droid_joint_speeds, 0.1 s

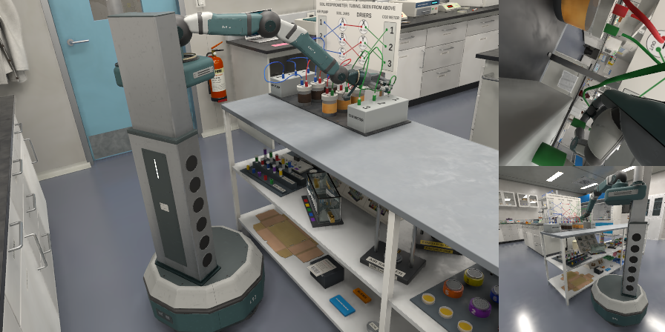R joints 47 86 49 -31 -75, 612 -636 933, 8 -94 -34, 100 6 6, 2, tips 18 34 106, 18 57 108, 7 46 62. Torso joints 763. Base. Camera -1044 -1131 1437, 71 55 -44, 58 -81 -8

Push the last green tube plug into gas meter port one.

[0.00, 0.08, -0.07, -0.11, 0.00, 0.99, 0.000, 0.000, 0.000, 0.000, 0.000, 0.000, 0.000, 0.000, 0.000, -0.001, 0.000, 0.000, 0.00]
